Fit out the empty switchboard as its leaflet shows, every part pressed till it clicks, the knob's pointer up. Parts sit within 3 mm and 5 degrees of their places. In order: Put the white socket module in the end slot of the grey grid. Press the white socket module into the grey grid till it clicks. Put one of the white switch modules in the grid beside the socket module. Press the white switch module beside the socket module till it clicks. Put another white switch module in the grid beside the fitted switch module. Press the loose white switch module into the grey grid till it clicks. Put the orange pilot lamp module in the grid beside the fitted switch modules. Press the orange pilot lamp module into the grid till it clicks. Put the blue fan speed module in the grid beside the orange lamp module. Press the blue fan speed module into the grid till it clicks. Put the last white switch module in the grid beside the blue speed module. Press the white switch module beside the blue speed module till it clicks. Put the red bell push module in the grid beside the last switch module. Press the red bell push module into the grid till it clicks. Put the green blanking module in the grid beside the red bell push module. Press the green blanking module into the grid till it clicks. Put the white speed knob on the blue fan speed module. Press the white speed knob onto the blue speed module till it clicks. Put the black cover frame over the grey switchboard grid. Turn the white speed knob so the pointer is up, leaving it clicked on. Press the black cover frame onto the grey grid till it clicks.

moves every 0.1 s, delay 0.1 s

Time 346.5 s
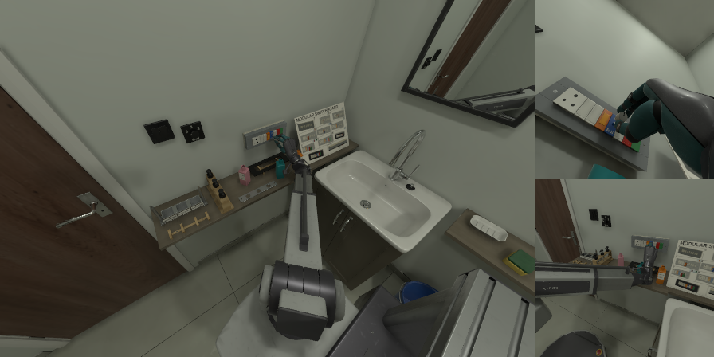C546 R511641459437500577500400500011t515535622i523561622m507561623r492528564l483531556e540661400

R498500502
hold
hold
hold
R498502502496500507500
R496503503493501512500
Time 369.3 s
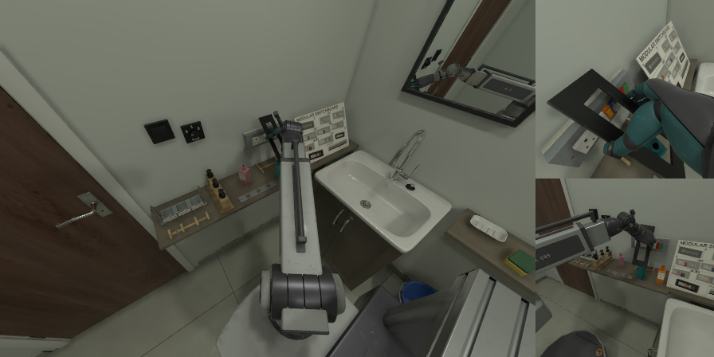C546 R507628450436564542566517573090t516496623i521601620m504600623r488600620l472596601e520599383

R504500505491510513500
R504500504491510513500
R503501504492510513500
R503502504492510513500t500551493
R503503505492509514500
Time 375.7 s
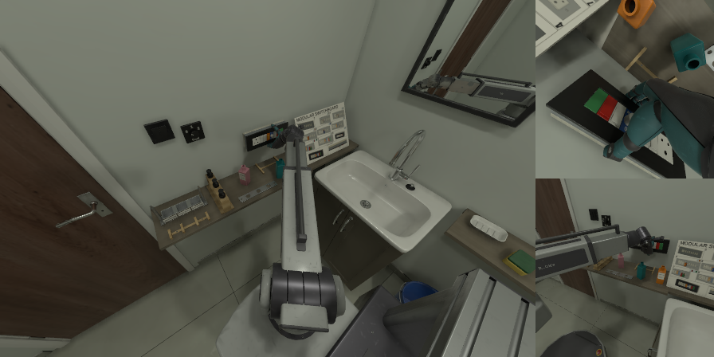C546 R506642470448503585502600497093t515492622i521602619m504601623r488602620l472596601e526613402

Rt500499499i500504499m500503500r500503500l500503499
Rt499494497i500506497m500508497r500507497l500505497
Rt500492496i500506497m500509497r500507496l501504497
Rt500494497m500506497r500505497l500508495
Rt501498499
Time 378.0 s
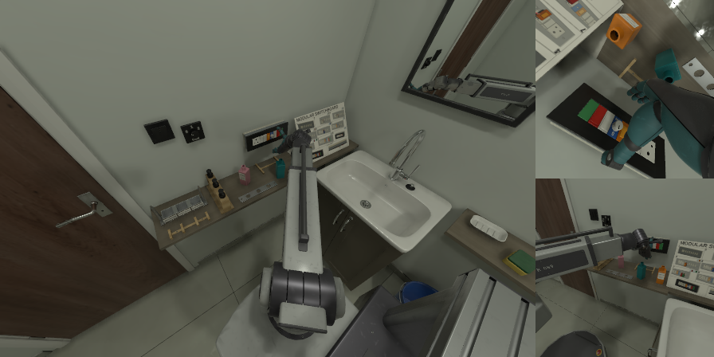C546 R513642461448503585502600497093t515484619i522610615m504611619r488612616l472607595e531613392

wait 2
Rt500501501i500498502m501499501r500493502l500499500
Rt500503502i501496503m501497502r500466504l501483508
Rt500505503i502495503m502495503r501436488l503455507
Rt500505503i502496502r503434467l508435486
Rr504457460l509447472
Rm501499501l506473473
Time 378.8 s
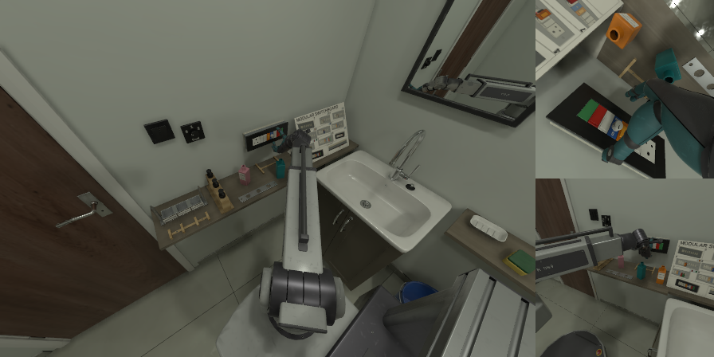C546 R513642461448503585502600497093t515488621i523605619m506607622r488549607l475561601e531613392

Rl503491484
Rm500499500r500499496
R497499500501499499500t500504500i500497501m500496500r500499498l502499496
R492498499504498497500t500507500i500494502m500493500
R490498501504497497500t500510500i500491503m500490500
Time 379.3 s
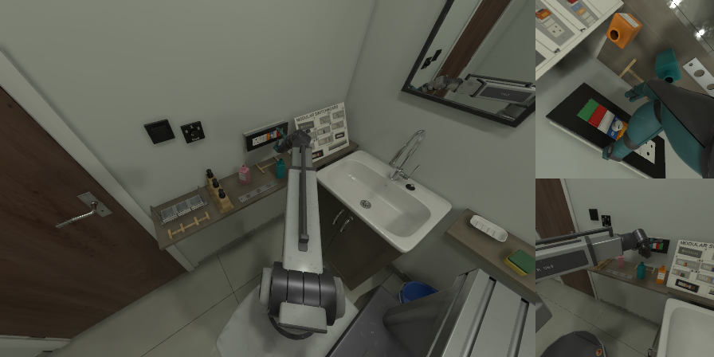C546 R512642460447503585502600498093t515491623i524603619m506604623r491532579l481532572e531613392

R491499504503498498500t500510500i500490503m500489500
R493500506t500509499i500490502m500489500
Rt500510499i500490501m500489500l501500500
Rt500510500i500489501m500489500
Rt500508500i500489500m500489500
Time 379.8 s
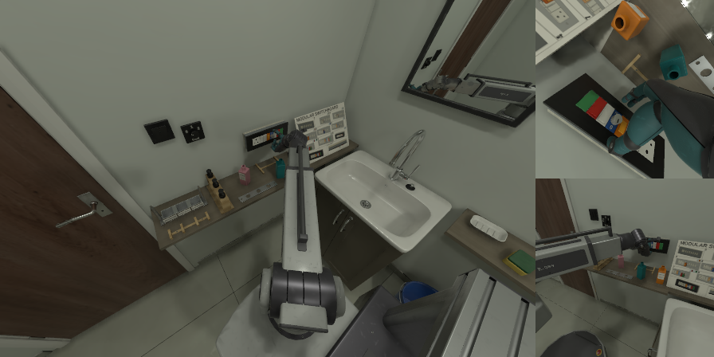C546 R508641462445501584505600503067t515506622i524588623m506588623r491531579l481533571e528614393

Rt500507500i500489500m500489500
Rt500506500i500491500m500495500
Rt500506500i500496500m500495500
Rt500507500i500497500
Rt500498500i500497500r500500499
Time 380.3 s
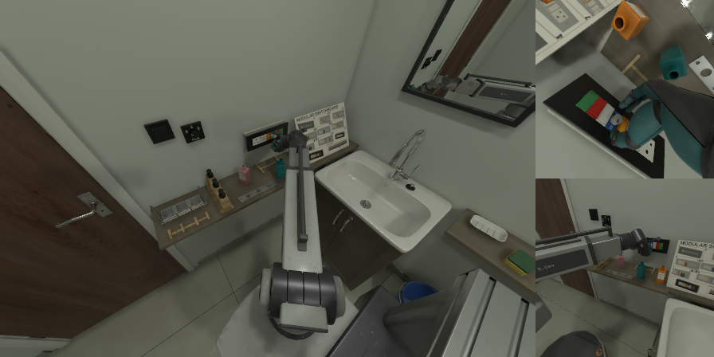C546 R508641462445501584505600503041t515518622i524573623m506575623r491531579l482533571e528614392

Rt500507498i499493499m500493498r500499497l501499498
Rt500501500i500500499m500499500r500500499l501500500
R498500503t500503500i500501500m500499500
R496500506t501510498i500497500m500496499r500500498l501500499
R495500507t500501500i500501500m500502500r500500501l500500501
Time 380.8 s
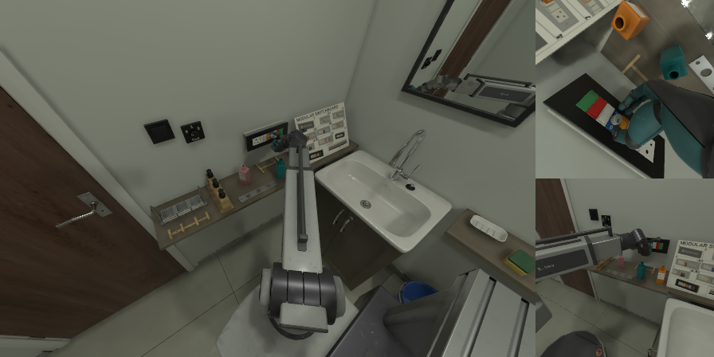C546 R508641462445501584505600503033t515522622i523570622m506570623r491531578l482532570e528614393

R495501507i500502500
R496501505r500500501
R497500504
hold
R499500502
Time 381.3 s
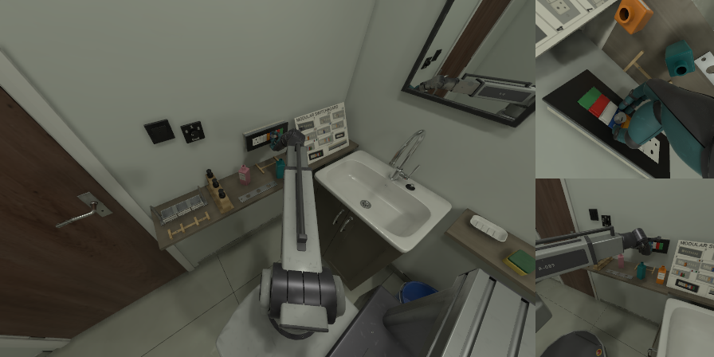C546 R506641465445501584505600503033t515524622i523571623m506572623r491531579l481532571e526614396

Rt500502500i500499500m500498500
Rt500505500i500497500m500496500
Rm500496500
Rt500504500i500497500m500496500
Rt500504500i500497500m500496500
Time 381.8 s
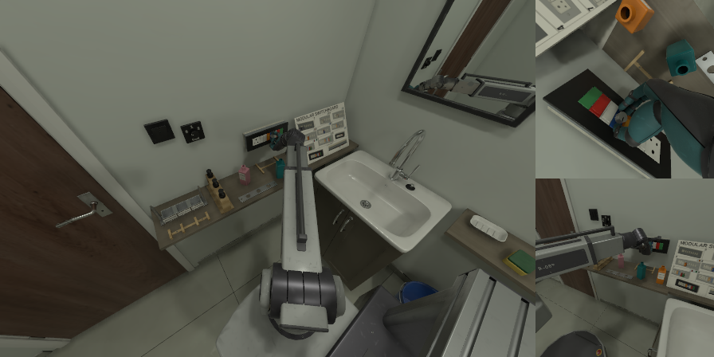C546 R506641465445501584505600503025t515528622i523568623m506568623r491531579l481532571e526614396

Ri500497500m500496500
Rt500503500i500497500m500496500
Rt500503500i500497500m500496500
Rt500504500i500496500m500496500
Rt499501500i500496500m500495500
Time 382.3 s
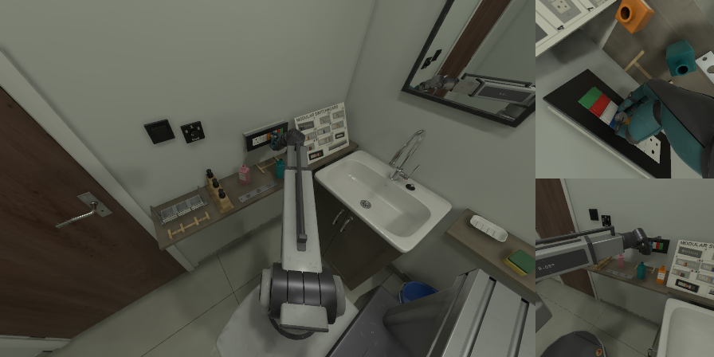C546 R506641465445501584505600503016t516532622i523564623m506562623r491531579l481532571e526614396

Rt499499500i500496499m500501500
Rt500503499i500499500m500498499r500500499
Rt502515495i499495499m499493497r500499497l501500498
Rt503523491i498491498m499488495r500499496l502499496
Rt502521491r500499496
Ri499490497r500499496l502500496
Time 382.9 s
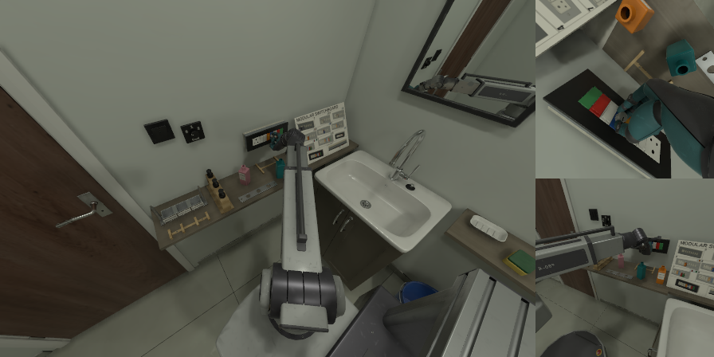C546 R506641465445501584505600503011t516534622i523561623m506560623r492531576l482532569e526614396

Rt502520492r500499496l502500496
Rr500499496l501500496
Rr500499496l501499496
Rr500499496l501499496
Rr500499496l501500496
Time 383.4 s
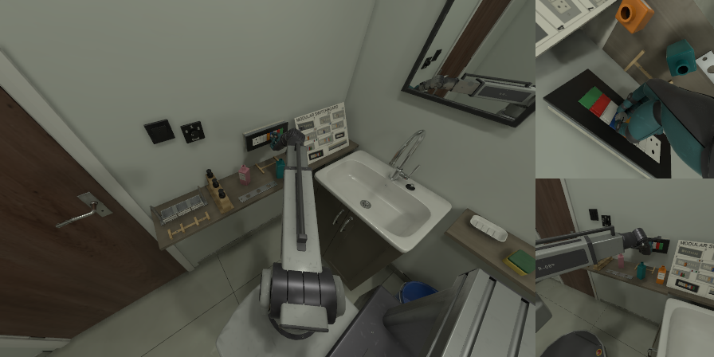C546 R506641465445501584505600503011t516534622i524560622m506560623r492529571l483530561e526614396

R499500500499500501500r500499496
R499500500496500504500r500500496
R500500500494500508500t501520492l500501499
R500501500494500510500
R499501500495500508500t502521491m500489495r500500497
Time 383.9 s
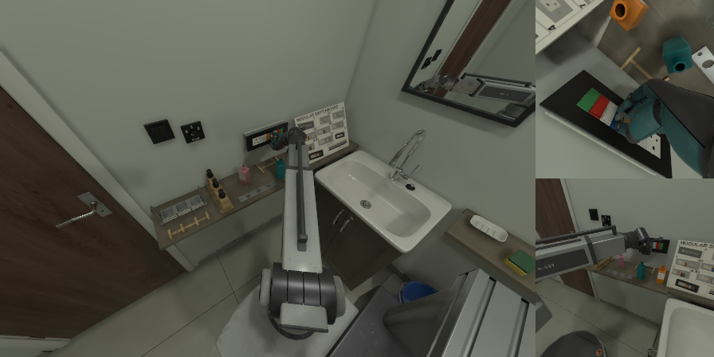C546 R506641465445501584497600497011t515535622i524560622m506560623r492528566l483531557e528613397

R499500500496500505500t504524489i498489497m500487494
Rt505527487i497488496m499486493
R499500500500500500500t505528487i497487496m499485493r500501498
Rt504521491i498491497m499488495
Rt505524489i498489497m500487494
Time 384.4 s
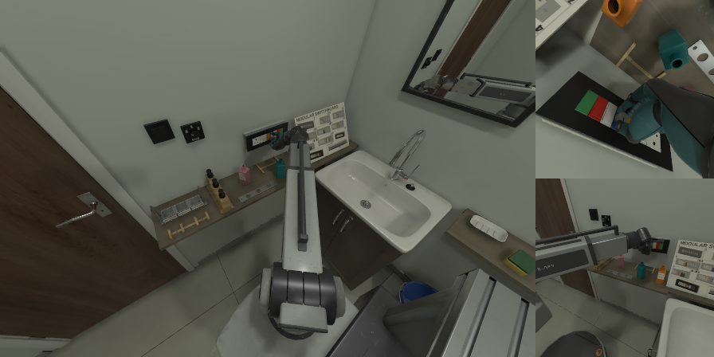C546 R506641465445501584491599493010t514535622i524560622m506560623r492529564l483531557e529613399

Rt505527487i498488496m499485493
Rt506528486i497486496m499484492
R500500499
R501501498
hold
R501500497
hold
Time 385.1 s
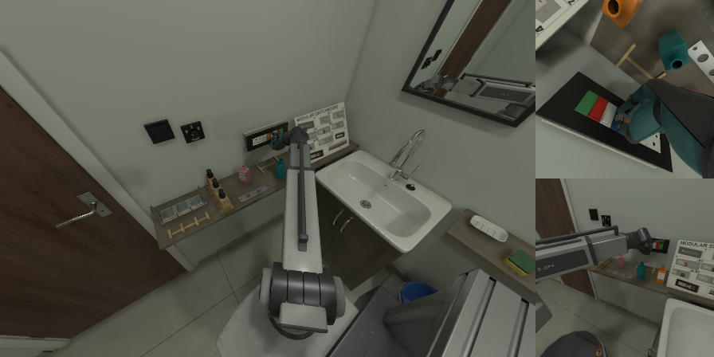C546 R507641465445501584491599493010t514534622i523559622m505559623r492529564l483531557e530613398

hold
hold
R500500499t507534482i498484495m500483491
R499500500t506531484i498485495m500484492
Rt502511496i499495499m501495498r500500499
Rt500499500i499500500m502504501r500500501l501500500
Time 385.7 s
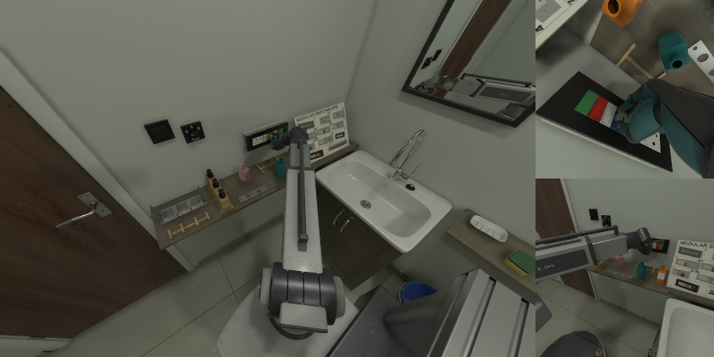C546 R507641465445501584491599493008t514535622i524560622m502555621r492529564l483531557e530613398

Rt500499500i499501500m501504501r499500500l499500500
Rt500499500m501503501r500500499l499500500
Ri500501500m501502500r500500499l500500501
Rt500498499i500503500m500504500l501500500
Rt501494499i500507500m500508500r500500503l501500504
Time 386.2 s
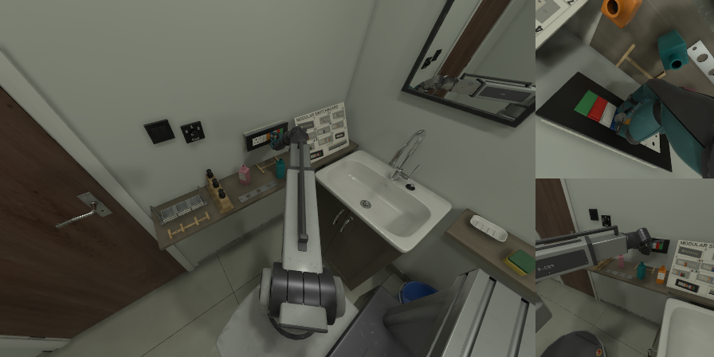C546 R507641465445501584491599493015t514532622i523562623m505561623r492529564l482531557e530613398

Rt501493500i500507500m501508500l500500505
R499500501t501496500i501504500m501505500r499501509l499500507
R499500501500500499500l499501509
R499500501503500495500m501500500r499501504l500501507
R498500502506500491500r500501503
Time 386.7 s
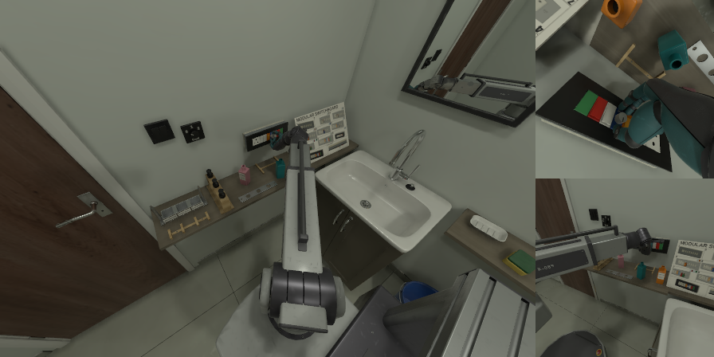C546 R507641465445501584492599493028t515526621i524569623m505569623r492530573l482531564e529613398

R498500502507500490500r500501503l500501502
R498500502505500492500t500500501r500501503l500501502
R498500501503500495500
Rl500500502
hold
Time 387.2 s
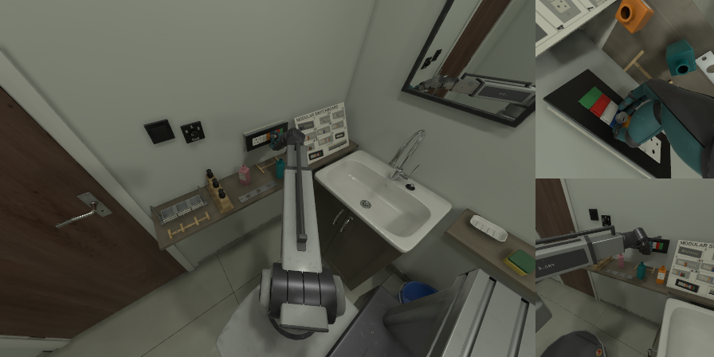C546 R506641465445501584506600502028t516526622i524569623m506569623r492531577l482533569e526614396

Rt499501500i500499500m500499500
Rt499505500i500496500m500496500
Rm500496500
Rt499505500i500496500m500496500
Rt499500500i500496500m500496500
Ri500496499m500496500
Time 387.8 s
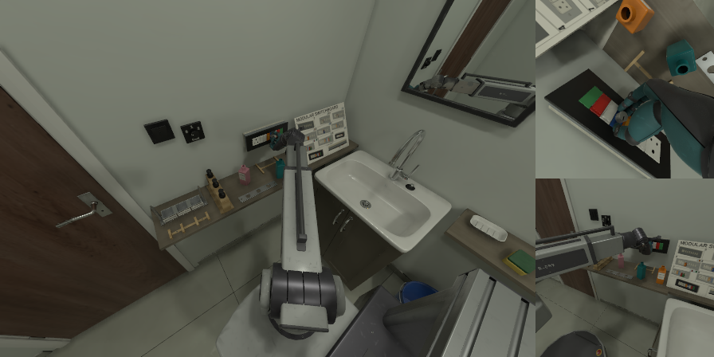C546 R506641465445501584506600503022t516528623i524565623m506565623r492531578l481532570e526614396

Rt499500499i500496499m500495500
Rt500506498i499499500m500498499
Rt502522492i498493498m499492496r500499497l501499498
Rt504536483i497483495m499484492r500499496l502499496
Rt506542475i496476491m499478488r500499496
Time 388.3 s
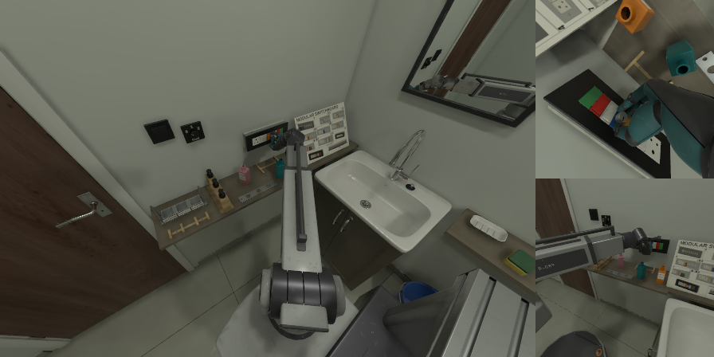C546 R506641465445501584506600503014t516532621i523562623m506561622r492531577l482532570e526614396

Rt505538476r500499496l502500496
Rt505538476i494477491m499480489r500499496l501500496
Rr500499496l501499496
Rt503538476r500499496l501499496
Ri492476490m499483490r500499496l501500496
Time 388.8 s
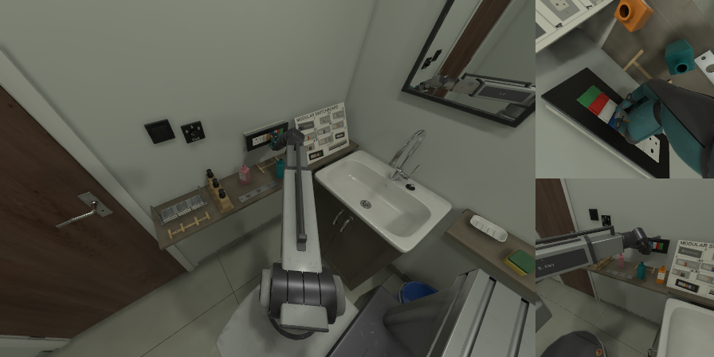C546 R506641465445501583505600502007t518536620i527560622m506557621r492529572l483531563e526614396

Rr500499496
Rr500499496l500500498
R502501501
R503501499r500500497l500500499
R504501498
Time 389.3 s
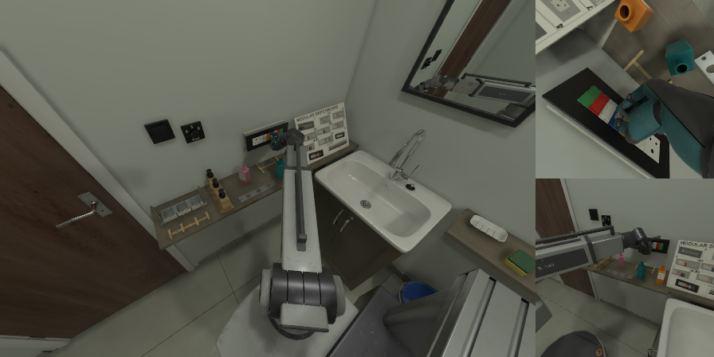C546 R506641465445501584506600502007t518536620i527560622m506557621r492528566l483530558e526614396

R504500498
R504500498
Ri493475490r500501498
hold
hold
Rt502537476i495472489m499484491r499500498
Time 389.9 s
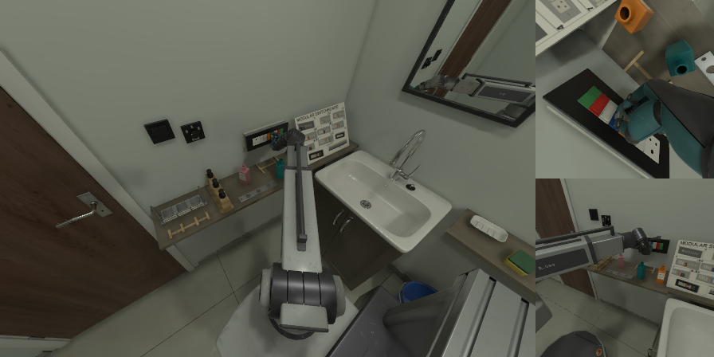C546 R507641465445501583506600502008t518536620i524562623m506557621r492529565l483531557e526614395

hold
R503500497
R503500496
R504500495
hold
R504500495
R504500495
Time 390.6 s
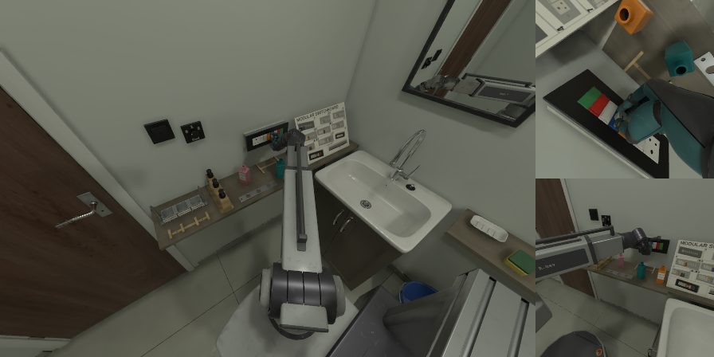C546 R507641464445501584506600502008t517537620i524562623m505557621r492529564l483531557e527614395

hold
hold
R502500498
R501500500t501529485i496478493m500487494r500500499
R501500500t500511496i499493498m500496498
R501500500t500499500i501500500m500501500r499500500
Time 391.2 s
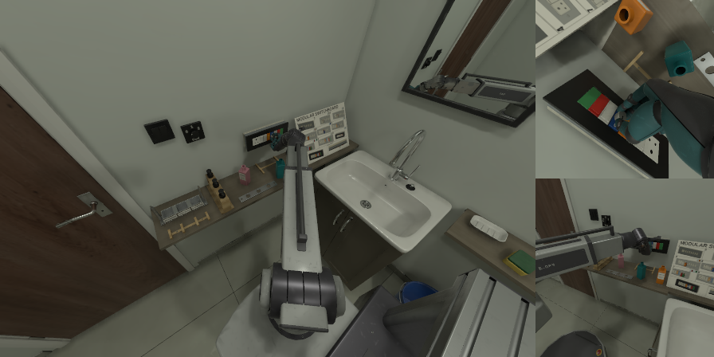C546 R507641464445501584506600502008t517537620i523562623m505557621r492529564l483531557e527614395

Ri501501500r499500500
Rt500500499m501501500r500500499
R501500500t500500499i499501500r500500499
Rt500498499i499503500m500503499
Rt499493500i500507500m500508500r500500503l500500503
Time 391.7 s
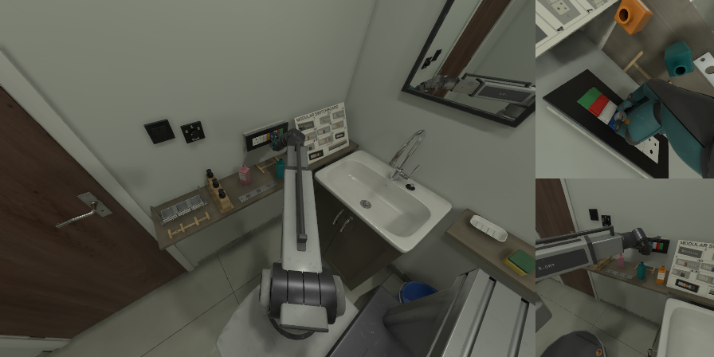C546 R507641464445501584506600502014t517533620i524565623m505560622r492528565l483531557e526614395

Rt499491501i500507499m501512500l500500505
Rt499493502i500504500m502509501r500502509l500501510
Ri500501500m501503501l500501506
Rt499499501i500499500r500501505
Rr499501503l500501502
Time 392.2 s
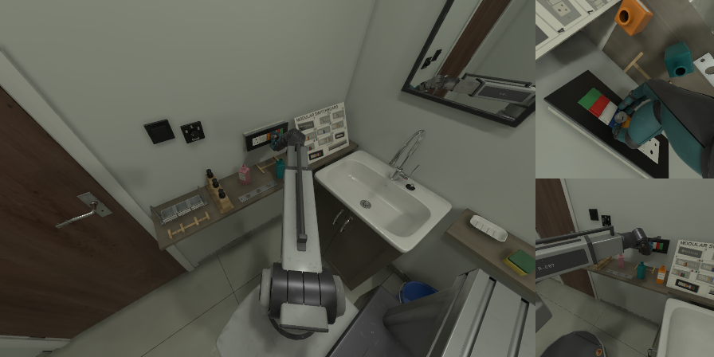C546 R507641464445501584506600502031t515524622i524571623m506571623r492530574l482531565e526614395

Rr499501503l500501505
Rl500501505
Rr500501502l500500501
Rt500497501i499505501m500497499
Rt500486502i498516500m499488495
Rt500475502i496526498m499475481l500500501
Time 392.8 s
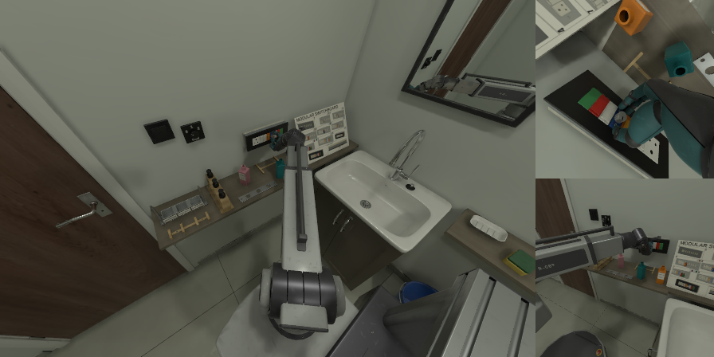C546 R507641464445501584506600502033t515523623i523574624m506568622r491532578l482532568e526614395

Rt500472499i495526495m500475474l500500502
Rt500479498i494517496m500481473
Ri496508497m501485479
Rm501494490l500501501
Rm501497495
